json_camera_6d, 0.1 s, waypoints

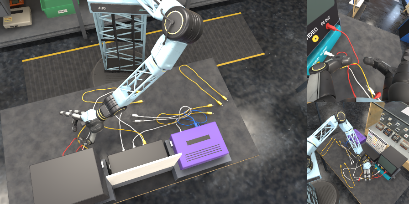R -376 161 1266, -74 55 38, -53 -83 17, 28, tips 0 -27 157, 30 125 157, 0 24 160, -30 125 156. Base. Camera 1374, 6 -41 -91
{"arm": {"position": [-0.376, 0.161, 1.266], "rotation": [-0.410, 0.080, -0.909, -0.529, -0.832, 0.166], "gripper": 0.028, "thumb": [0.000, -0.027, 0.157], "index": [0.030, 0.125, 0.157], "middle": [0.000, 0.024, 0.160], "ring": [-0.030, 0.125, 0.156]}, "base": [0.000, 0.000, 0.000]}

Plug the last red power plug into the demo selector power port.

{"arm": {"position": [-0.373, 0.159, 1.270], "rotation": [-0.437, 0.046, -0.898, -0.474, -0.860, 0.187], "gripper": 0.028, "thumb": [0.000, -0.028, 0.158], "index": [0.030, 0.125, 0.156], "middle": [0.000, 0.025, 0.160], "ring": [-0.030, 0.125, 0.156]}, "base": [0.000, 0.000, 0.000]}
